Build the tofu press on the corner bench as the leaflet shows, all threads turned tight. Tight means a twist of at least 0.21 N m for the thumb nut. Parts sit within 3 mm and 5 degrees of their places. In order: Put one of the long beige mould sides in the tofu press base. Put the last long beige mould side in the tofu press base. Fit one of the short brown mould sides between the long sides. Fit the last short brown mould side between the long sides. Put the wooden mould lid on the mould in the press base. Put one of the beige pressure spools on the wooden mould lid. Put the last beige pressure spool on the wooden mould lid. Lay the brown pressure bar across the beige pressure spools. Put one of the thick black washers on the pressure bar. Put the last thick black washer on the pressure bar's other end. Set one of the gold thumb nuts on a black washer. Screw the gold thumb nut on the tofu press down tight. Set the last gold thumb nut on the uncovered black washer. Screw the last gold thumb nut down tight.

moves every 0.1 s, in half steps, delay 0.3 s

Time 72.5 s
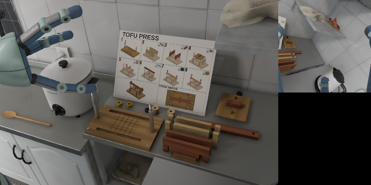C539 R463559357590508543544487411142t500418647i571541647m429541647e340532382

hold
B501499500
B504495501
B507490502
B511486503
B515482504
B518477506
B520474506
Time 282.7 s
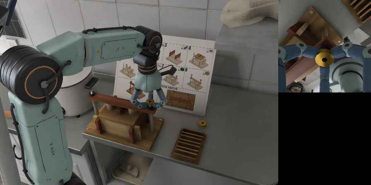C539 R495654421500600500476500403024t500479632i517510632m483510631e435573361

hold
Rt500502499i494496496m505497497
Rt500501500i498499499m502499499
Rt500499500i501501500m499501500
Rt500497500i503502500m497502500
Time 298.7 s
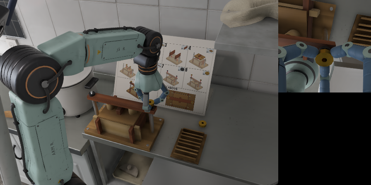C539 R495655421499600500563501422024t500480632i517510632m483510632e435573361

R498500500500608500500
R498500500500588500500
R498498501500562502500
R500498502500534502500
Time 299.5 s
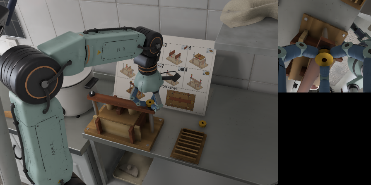C539 R495655421499600500448500415024t500479632i517509632m483510632e435573361

Rt500501500i499500500m501499500
Rt500499500i501500500m500501500
Rt500497500i503501500m498502500
Rt500497500i503501500m497502500
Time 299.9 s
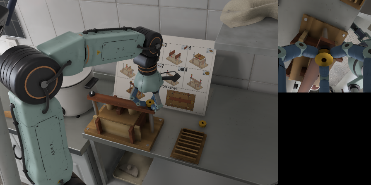C539 R495655421499600500448500415025t500479632i518510632m482510632e435573361

hold
Ri501501500
Ri501501500
R500500500500496500500i501501500m499500500
R500500500500476500500i501501500
R500500500500452500500
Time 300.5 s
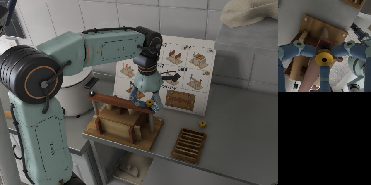C539 R495655421499600500448500415031t500476632i521511632m480512632e435573361

R500500500500424498500
R500500500500402498500m500501500
R500500500500392498500
R500500500502390499500
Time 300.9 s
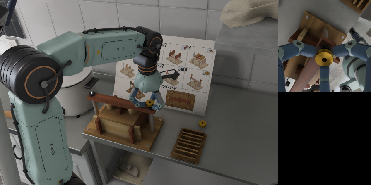C539 R495655421499600500464500407033t500475633i522512632m479512632e435573361

R500500500502390500500
R500498500500390500500
R500500502500390498500
R500500500500390498500
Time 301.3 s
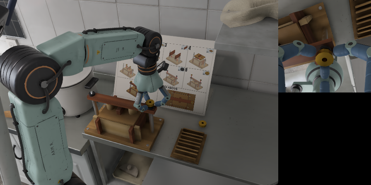C539 R495655421500600500540501408033t500475633i522512632m479513632e435573360

R500500500500388498500
R500500500502390499500
R500500500502390500500
R500500500500390498500
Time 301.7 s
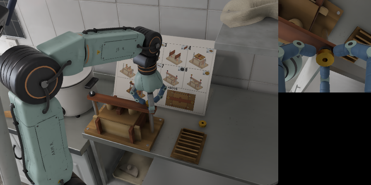C539 R495655421500600500594500467033t500475633i522512632m479513632e435573361

R500500500500390498500
R500500500500390498500
R500500500500390498500
R500500500500390498500
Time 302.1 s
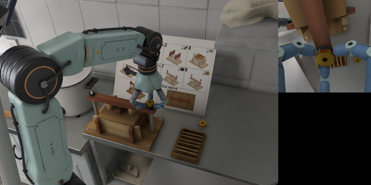C539 R495655421500600501588500547033t500475633i522512632m479513632e435573360

R500500500500388498500
R500500500500388500500
R500500500500388500500
R500500500500390498500
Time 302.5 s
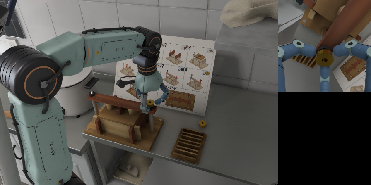C539 R495655421500600501525499597033t500475633i522512632m479513632e435573360

R500500500500390498500
R500500500500390498500
R500500500502390499500
R500500500502390499500
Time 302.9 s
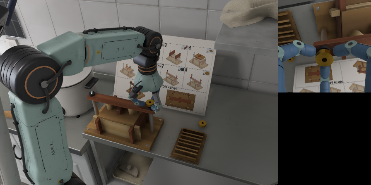C539 R495655421499600500446499584033t500475633i522512632m479513632e435573361

R500500500500390498500
R500500500500394498500
R500500500500412498500
R500500500500436500500
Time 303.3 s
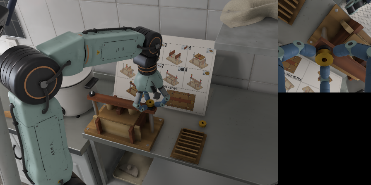C539 R495655421499600501401499517033t500475633i522512632m479513632e435573360

R500500500500464500500
R500500500
hold
hold
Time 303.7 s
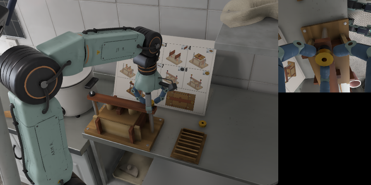C539 R495655421499600500411500453033t500475633i522512632m479513632e435573361

Rt500505500i496498500m504497500
hold
Ri496498500m504497500
Rt500498500i496498500m504498500
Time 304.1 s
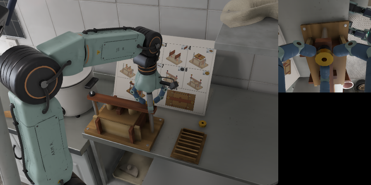C539 R495655421499600500414500449033t500476633i522512632m479513632e435573361

Rt500500499i498500499m502499499
Rt500503498i496498498m504497497
Rt500505498i495498497m506497496
Rt500504498i497498498m504497497
R500500500500512500500
R500500500500534500500i497498498
R500500500500562500500t500502499
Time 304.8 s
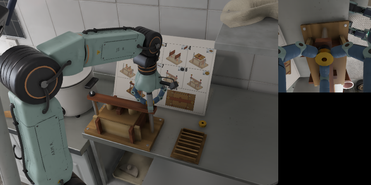C539 R495655421499600500414500449025t500479632i518510632m482510632e435573361

R500500500500590502500
R500500500500604502500
R500500498498610501500t500504498i495498497m505497497
R500500498498610501500
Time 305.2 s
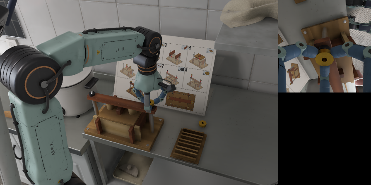C539 R495655421500600501404500472025t500479632i518509632m483510632e435573361

R500500500500610502500i495497497m506496496
R498500500500612502500
R499500498500612502500
R499500498500610502500
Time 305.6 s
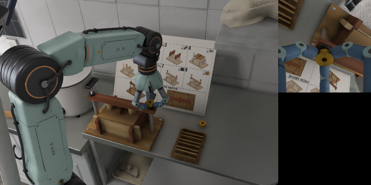C539 R495655421499600500413500550024t500479632i517509632m483510632e435573361

R498498500500610502500
R498498500498610501500
R498500500498610501500
R498500500500610502500
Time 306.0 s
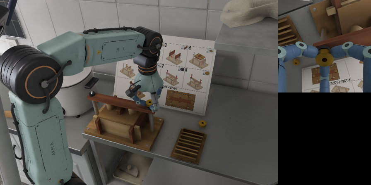C539 R495655421499600501478499598024t500479632i517509632m483510632e435573361

R498500500500612500500
R498500500500612500500
R498498500500612502500
R498498500500610502500
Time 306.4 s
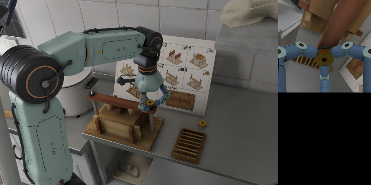C539 R495655421499600500557500582024t500479632i517509632m483510632e435573361

R498500500500610502500
R498500500500612502500
R498500501500612502500
R500498502498610501500
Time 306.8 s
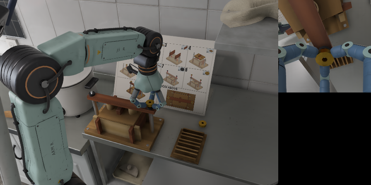C539 R495655421499600500599501514024t500479632i518509632m483510632e435573361

R500498500498610500500
R500500500500610500500
R500500502500612502500
R500498502500610502500
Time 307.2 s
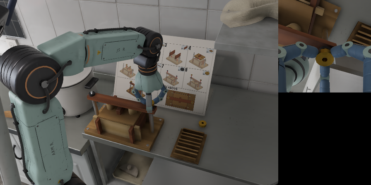C539 R495655421499600500577501436024t500479632i518509632m483510632e435573361

R500500500498612501500
R500500500498598501500
R500500500500578500500
R500500500500550500500
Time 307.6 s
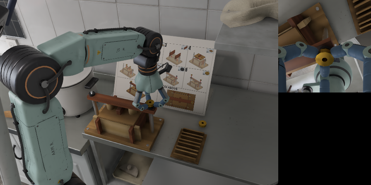C539 R495655421499600501505501400024t500479632i518509632m483510632e435573361

Rt500503499m503496498
Rt500502499i496499498m502497499
R500498500500500500500
Ri496498498m503497498
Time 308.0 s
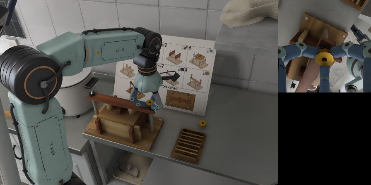C539 R495655421499600501449500414024t500479632i518509632m483510632e435573361

R500500500
Rt500501499i498499499m502499499
Rt500500501i499500500m500500501
Rt500498500i502501500m498501500
Rt500496500i503502500m497502500
hold
Rt500498500m497501500
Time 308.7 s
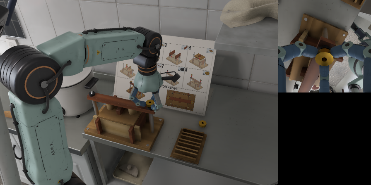C539 R495655421499600500447500415026t500478633i518509632m482510633e435573361

Ri501501500m498501500
Rm499501500
R500500500500488500500
R500500500500466500500i500501501
R500500500500438498500
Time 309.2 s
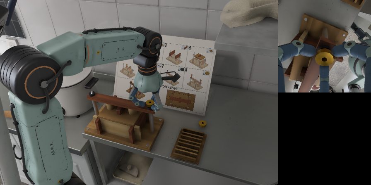C539 R495655421499600500447500415033t500474632i521511632m479511633e435573361

R500500500500410498500
R500500500500394498500
R500500500502390499500
R500500500502390500500
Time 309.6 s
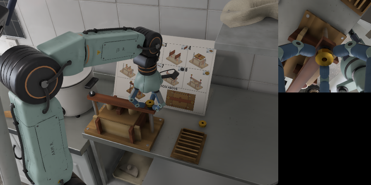C539 R495655421499600500470500405034t500474633i521512633m478512633e435573361

R500500500500390500500
R502500500500390498500
R500500500500390498500
R500500500500390498500
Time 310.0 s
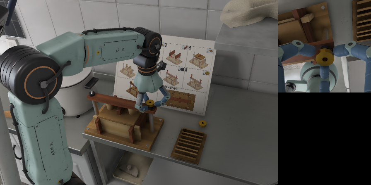C539 R495655421499600501549501413034t500474633i521512633m479512633e435573361

R500500500502388499500
R500500500502388499500
R500500500500390498500
R500500500500390498500
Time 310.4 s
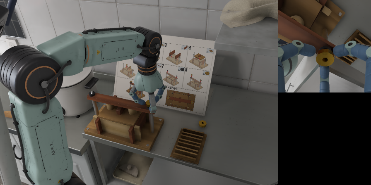C539 R495655421500600500597500476034t500474633i521512633m479512633e435573361

R500500500500388500500
R500500500500388500500
R500500500500390498500
R500500500500390498500
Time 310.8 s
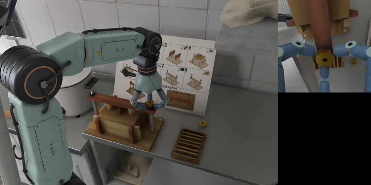C539 R495655421500600501583500555034t500474633i521512633m479512633e435573360

R500500500500390498500
R500500500500390498500
R500500500502388499500
R500500500502390500500
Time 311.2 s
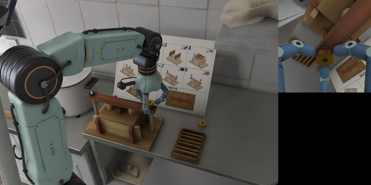C539 R495655421499600500515500599034t500474633i521512633m479512633e435573361

R500500500500390498500
R500500500500388498500
R500500500500388498500
R500500500500390498500
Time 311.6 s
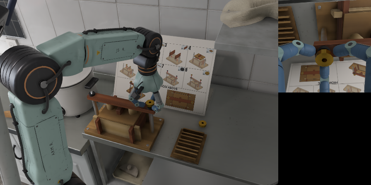C539 R495655421499600501438499578034t500474633i521512633m479512633e435573361

R500500500500388498500
R500500500500402498500
R500500500502422499500
R500500500502452500500
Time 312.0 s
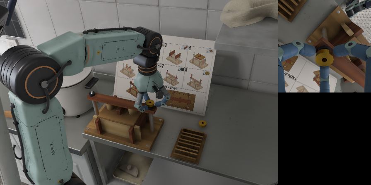C539 R495655421499600500400499507034t500474633i521512633m479512633e435573361

R500500500500478500500
hold
hold
Rt500506500i495497500m504498500
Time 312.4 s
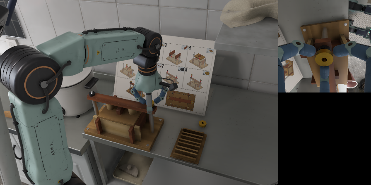C539 R495655421499600501413500451034t500474633i521512633m479512633e435573361

Rt500510500
Rt500505500m504498500
Rt500498500i499500500m504498500
Rt500501498i496497497m503498498
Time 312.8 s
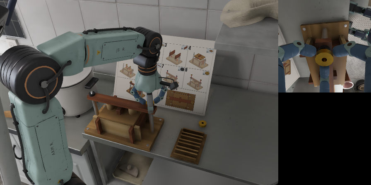C539 R495655421499600500414500449029t500477633i519511633m480511633e435573361

Rt500507495i489493492m510494493
R500500500t500512493i484490488m514492489
Rt500509495i487492492m511494492
R500498500500504500500i489493492
R500498500500524500500
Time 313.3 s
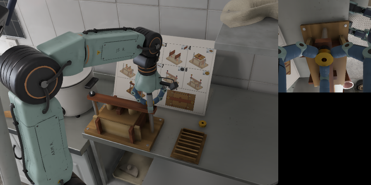C539 R495656421499600500414500449023t500480632i517510632m483510632e435573361

R500498500500548500500m510493493
R500498500500576502500
R500498500500598502500
R500498500500608502500t500509495i488492492m511493493
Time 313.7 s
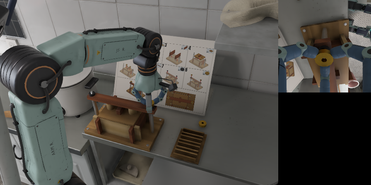C539 R495656421499600501408500460022t500480632i516510632m484510631e435573361

R500498500498610501500t500510494i487491490m512491491
R500498500498610501500t500512493i485490489m514490490
R500498500500608502500i484490488m515490489
R500498498500610502500
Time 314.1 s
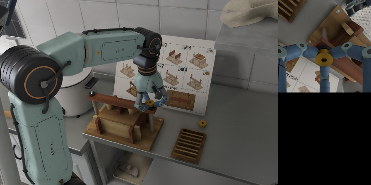C539 R495656421499600501405499531022t500480632i516510632m483510632e435573360

R500498498500610502500
R500498498500610502500
R500498498500610502500
R499498498500610502500
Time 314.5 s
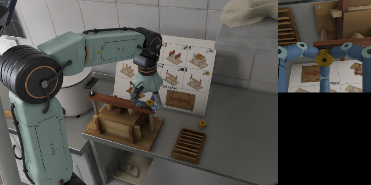C539 R495656421499600500457499590022t500480632i516510632m484510631e435573361

R499498498500610502500
R499498498500610502500i485489488m514489489
R499498498500610502500
R498498500500610502500
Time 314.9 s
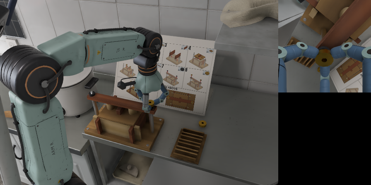C539 R495656421499600501537500593022t500481632i516510632m484510631e435573361

R498498500500610502500
R498498500500610502500
R498498500500608502500
R498498500500592502500
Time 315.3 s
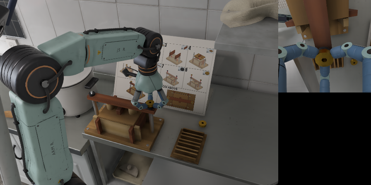C539 R495656421499600500593501536022t500481632i516510632m484510631e435573361

R498498500500574500500
R498498500500566500500
R498498500500564500500
R498498501500564502500
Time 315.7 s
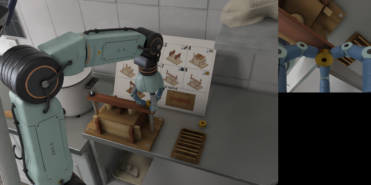C539 R495656421499600501594501465022t500480632i516510632m484510631e435573361

R498498501500564502500
R498498501500564500500
R498498501498566500500
R498498501498566501500
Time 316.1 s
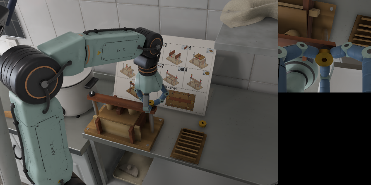C539 R495656421499600501567501425022t500480632i516509632m484510631e435573361

R498498501500564502500i485488488m513488489
R498498501500564500500
R500498502500564500500
R500498502500564500500
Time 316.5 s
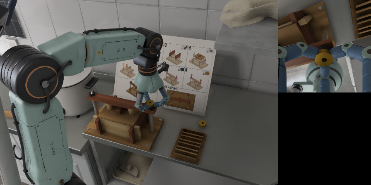C539 R495656421499600500524500403022t500480632i516509632m484510631e435573361

R500498502500564500500
R500498502500560502500
R500498502500554502500
R500498502500532500500
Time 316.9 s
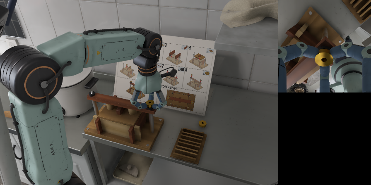C539 R495656421500600501476501403022t500480632i517509632m484509631e435573361

hold
hold
Rt500510494i488491491m510491492
Rt500503499i496497498m504497498
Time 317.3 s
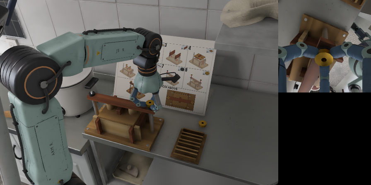C539 R495656421500600501447501415022t500480632i517509632m484509631e435573360

Rt500499500i501500500m499500500
Rt500497500i502501500m497501500
Rt500496500i503502500m496502500
Ri502501499
Rt500498500m498501500
hold
